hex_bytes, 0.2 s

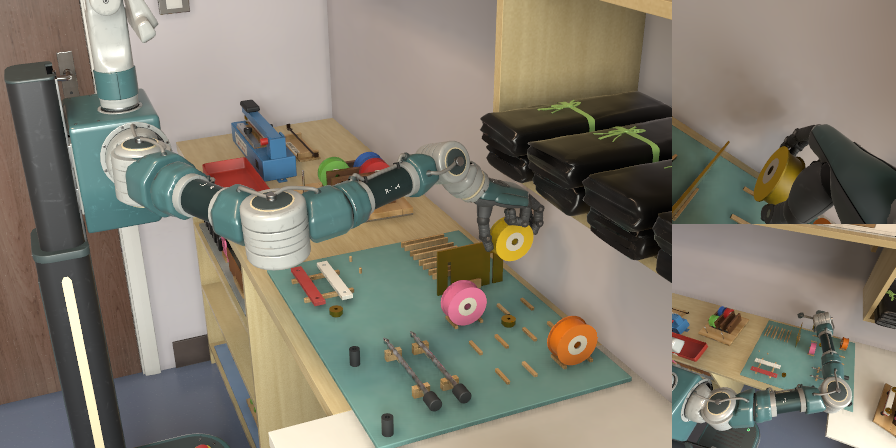R 280 679 1369, 20 98 7, 92 -22 33, 71, tips 15 5 125, 24 90 125, 6 91 125, -10 42 56, -22 42 51. Base. Camera 833, -2 43 90, 100 4 0

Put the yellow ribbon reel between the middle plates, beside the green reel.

A167A878A7B37EB8196AD8008008008008008008008008007F48177FA800800800800800800
